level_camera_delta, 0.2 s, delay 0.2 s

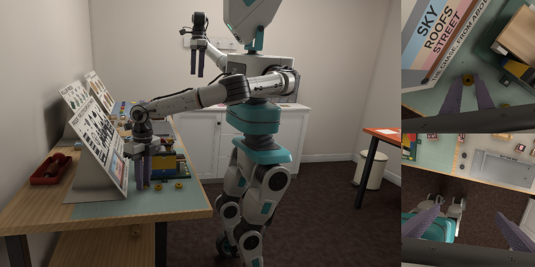R -14 130 1394, 0 100 0, -29 0 96, 128. L -176 470 836, 1 100 0, 56 0 83, 25. Base. Camera 1327, 2 31 95, 100 -5 0

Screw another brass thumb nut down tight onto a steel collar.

R500500500 L501431506500429501475 B500500500
